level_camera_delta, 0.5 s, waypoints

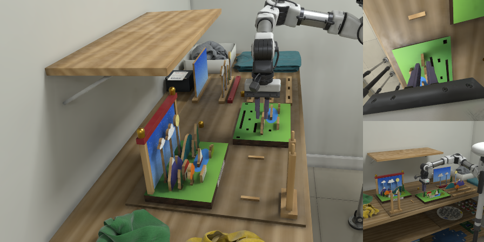R 222 529 1032, -1 100 -1, -96 0 27, 15. Base. Camera 635, -4 45 89, 100 9 0

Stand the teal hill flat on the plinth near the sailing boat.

R510480570500500500513
